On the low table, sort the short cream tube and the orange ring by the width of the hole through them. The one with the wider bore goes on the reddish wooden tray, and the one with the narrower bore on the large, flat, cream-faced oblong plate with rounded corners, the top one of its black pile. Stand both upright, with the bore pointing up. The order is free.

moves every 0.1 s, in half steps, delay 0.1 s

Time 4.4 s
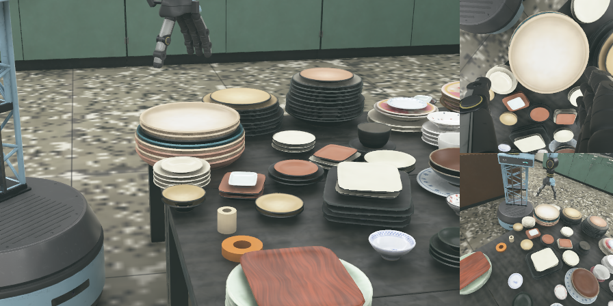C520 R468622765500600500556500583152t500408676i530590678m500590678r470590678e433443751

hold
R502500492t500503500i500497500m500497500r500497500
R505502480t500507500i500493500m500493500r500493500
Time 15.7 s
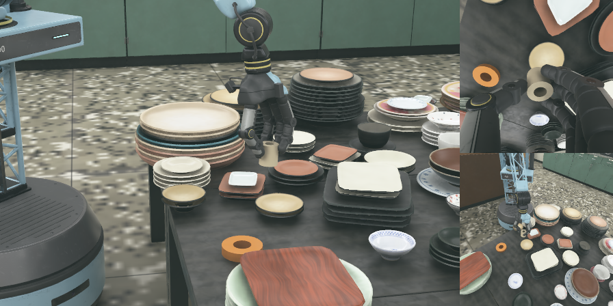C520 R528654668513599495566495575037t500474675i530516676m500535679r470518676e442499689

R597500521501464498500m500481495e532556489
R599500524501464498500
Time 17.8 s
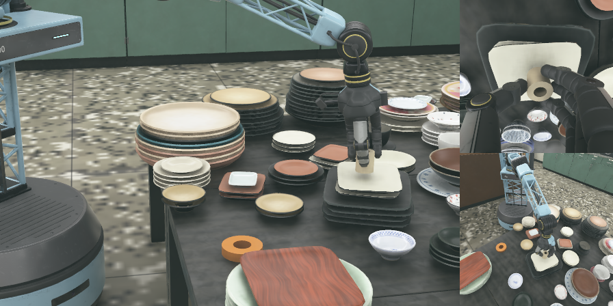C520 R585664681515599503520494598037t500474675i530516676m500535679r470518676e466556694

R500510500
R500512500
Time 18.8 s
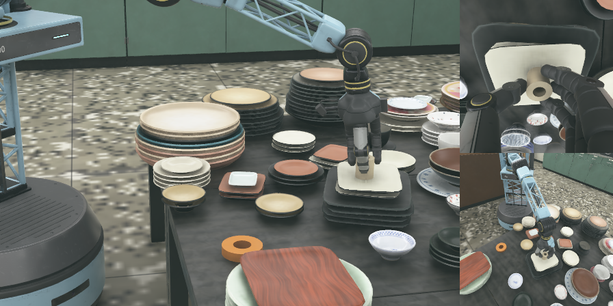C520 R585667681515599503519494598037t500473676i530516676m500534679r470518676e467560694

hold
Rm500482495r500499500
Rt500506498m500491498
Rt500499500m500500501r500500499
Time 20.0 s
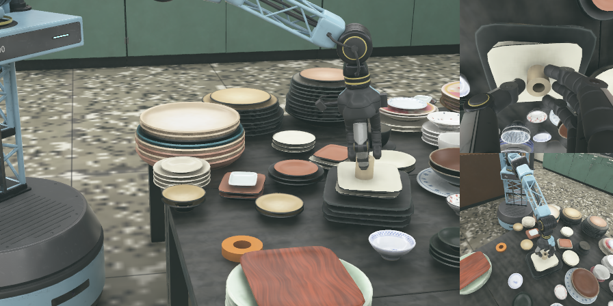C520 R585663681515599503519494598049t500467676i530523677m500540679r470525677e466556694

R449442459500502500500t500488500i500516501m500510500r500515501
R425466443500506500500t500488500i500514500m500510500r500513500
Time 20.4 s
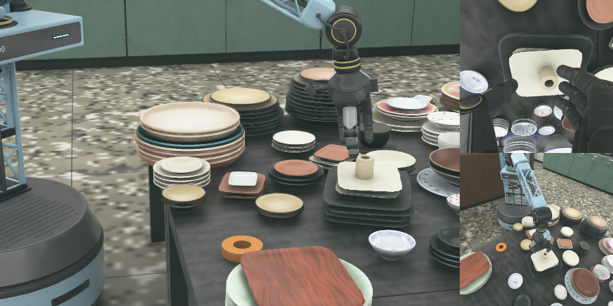C520 R575653673515599502521495598075t500454676i530544678m500552678r470544678e460537686

R409520431500512500500t500487500i500512500m500512500r500512500
R409522431500514500500t500487500i500512500m500512500r500512500
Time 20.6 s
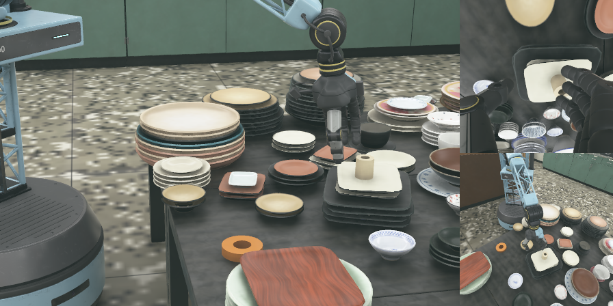C520 R566654666516599502525494597088t500447676i530551678m500558678r470551678e455530681

R409520431500516500500t500489500i500511500m500510500r500511500
R412520430500516500500m500505500
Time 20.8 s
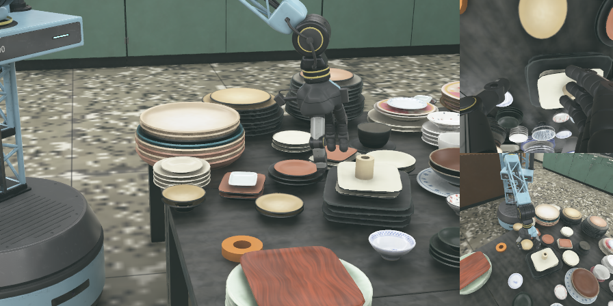C520 R557656659516599501530494595103t500440676i530558678m500566678r470558678e451524676

R411520432498516499500
R412522430498516499500t500498500m500499500
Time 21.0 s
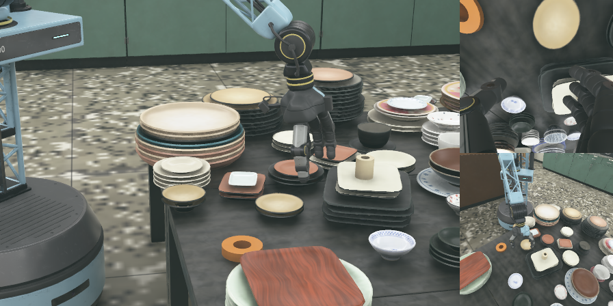C520 R548659652517599500535494593113t500434676i530564678m500571678r470564678e446520672

R412526430500516500500m500498500
R413530433500514500500m500497500
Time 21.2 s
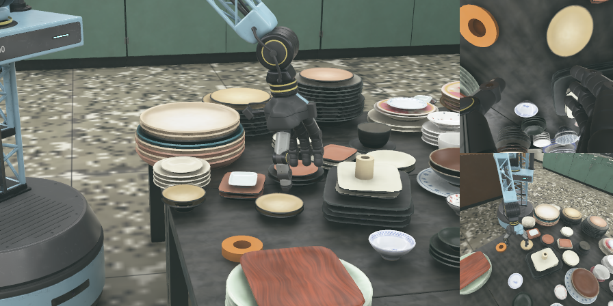C520 R539661645518598498541494591114t500433676i530565678m500571678r470565678e442517668

R415536434500514500500m500497500
R417542437498512499500m500497500
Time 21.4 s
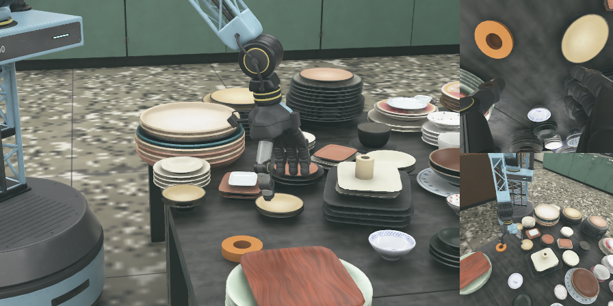C520 R530664637518598497545494589113t500433676i530565678m500569678r470565678e439515664

R423554440498510499500
R433562450500506500500m500498500
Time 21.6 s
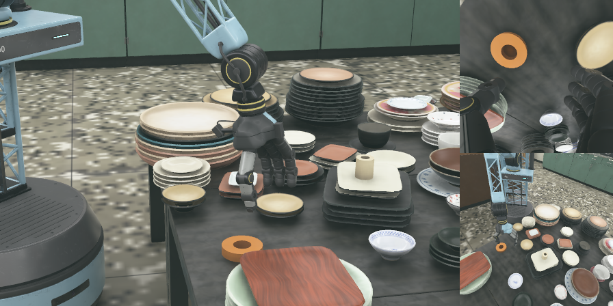C520 R522668631518598496550494587111t500433676i530565678m500567678r470565678e435515660

R451564463
R469560476
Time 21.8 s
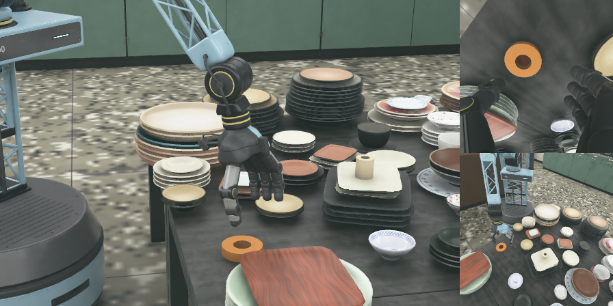C520 R515674625518598496552494585110t500433676i530565678m500566678r470565678e433517656

R484546488
R492532494
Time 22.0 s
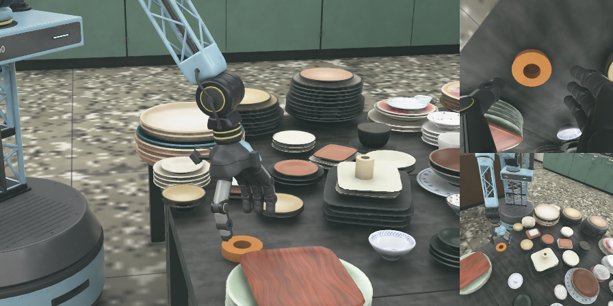C520 R511681622518598496552494585110t500433676i530565678m500566678r470565678e433521652

R498514499
hold
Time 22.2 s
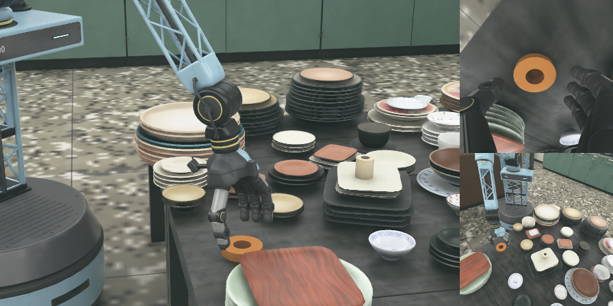C520 R510684622518598496552494585110t500433676i530565678m500566678r470565678e433524651

hold
hold
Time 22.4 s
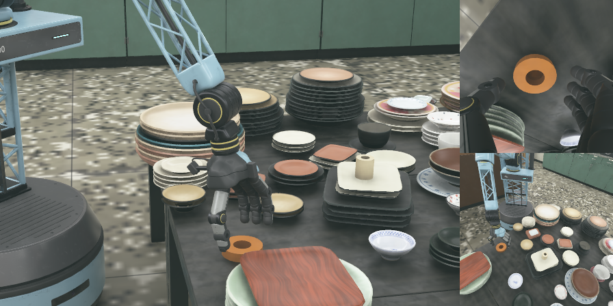C520 R510685622518598496552494585110t500433676i530565678m500566678r470565678e433524651

R500502500
R500506500
R498512499
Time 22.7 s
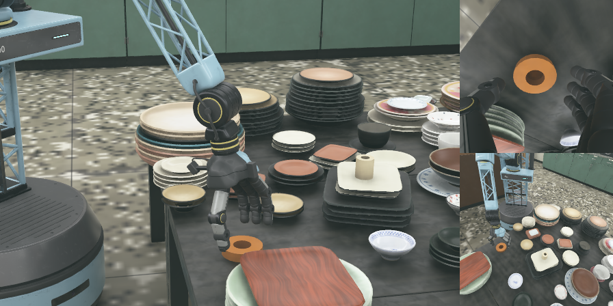C520 R510685622518598496552494585110t500433676i530565678m500566678r470565678e433524652

R498512499
R500512500
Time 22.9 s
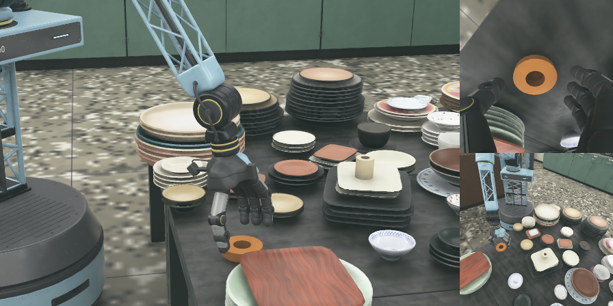C520 R510686622518598496552494585110t500433676i530565678m500566678r470565678e434525651

R501510498
R500512500
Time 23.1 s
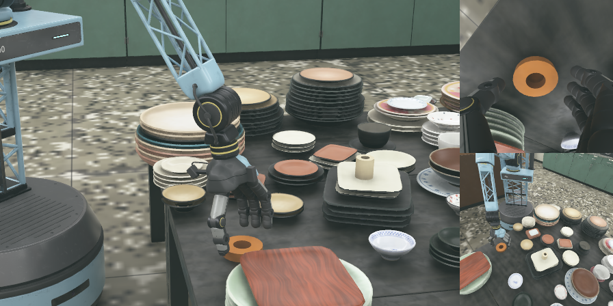C520 R510687622518598496552494585110t500433676i530565678m500566678r470565678e434526651

R500512500
R500512500
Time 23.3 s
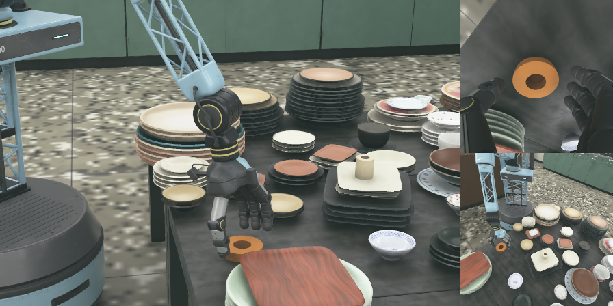C520 R510689621518598496552494585110t500433676i530565678m500566678r470565678e434527651

R500512500
R500512500
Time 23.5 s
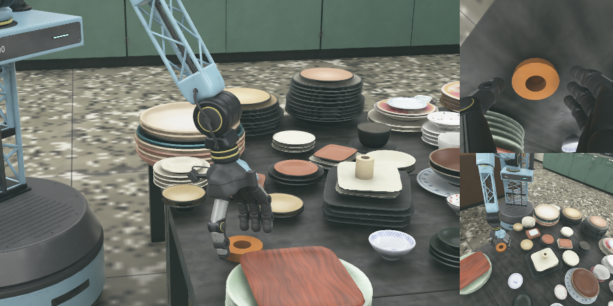C520 R510690622518598496552494585110t500433676i530565678m500566678r470565678e435528651

R500512500
R500510500
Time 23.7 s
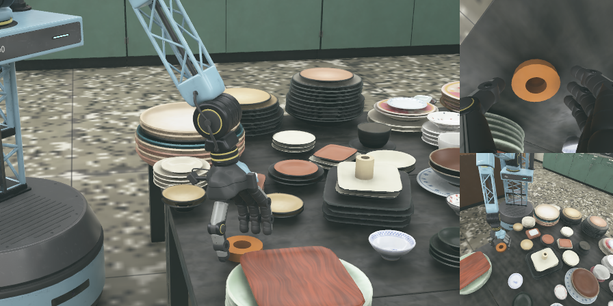C520 R510691622518598496552494585110t500433676i530565678m500566678r470565678e435529651

R500510500
R502512501
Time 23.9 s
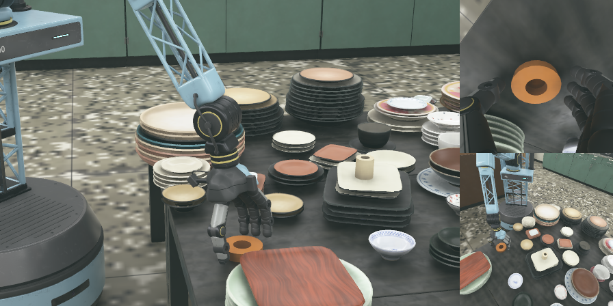C520 R510692621518598496552494585110t500433676i530565678m500566678r470565678e435530650

R500512500
R500500500
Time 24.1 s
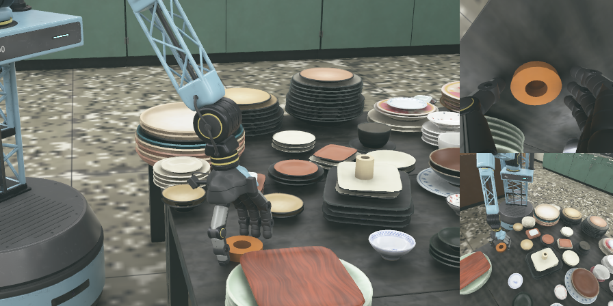C520 R510693621518598496552495585110t500433676i530565678m500566678r470565678e436531651

hold
hold
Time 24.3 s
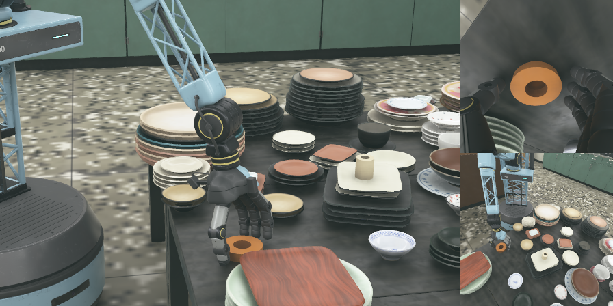C520 R510693622517598495552495585110t500432676i530565678m500566678r470565678e436531651

hold
hold
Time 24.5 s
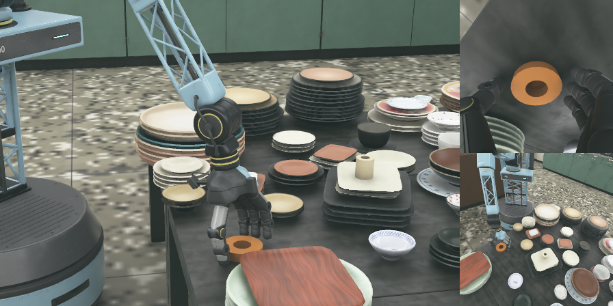C520 R510693621517598495552495585110t500432676i530565678m500566678r470565678e436531651

hold
R499498502t500501500i500498500m500499500r500498500
R499496502t500505500i500495500m500495500r500495500
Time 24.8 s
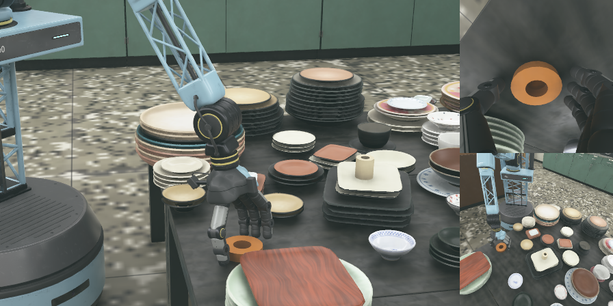C520 R510693621518598496552495585110t500432676i530565678m500566678r470565678e436531650

Rt500508500i500491500m500492500r500491500
Rt500511500i500489500m500490500r500489500
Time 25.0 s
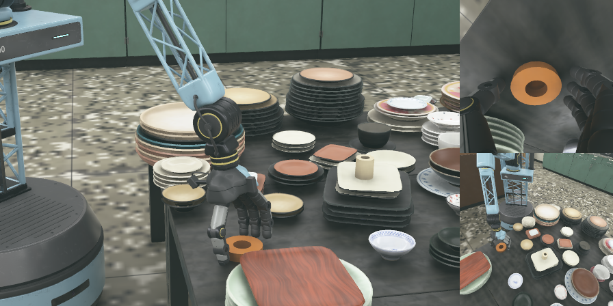C520 R510693622518598496552494585108t500433676i530564678m500565678r470564678e436531650

Rt500509500i500488500m500489500r500489500
Rt500507500i500490500m500489500r500489500
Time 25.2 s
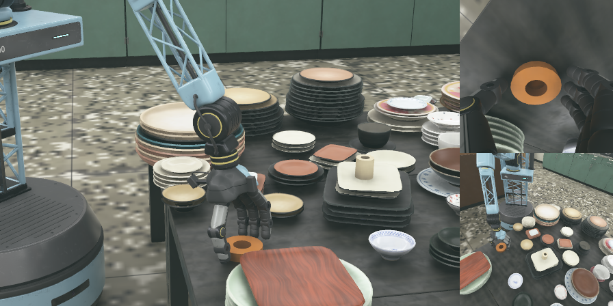C520 R510693622518598496552494585097t500439676i530558678m500559678r470558678e435530650

Rt500506500i500495500m500495500r500495500
Rt500495500i500500501m500500499r500500501
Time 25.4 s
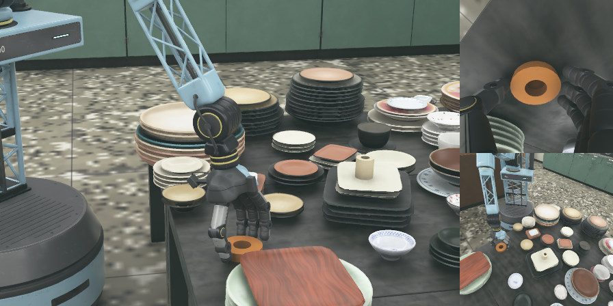C520 R510693622518598496552494585087t500443676i530551678m500553678r470551678e435530650

Rt500501500i500498500m500497500r500499500
Rt500508500i500494500m500493500r500495500
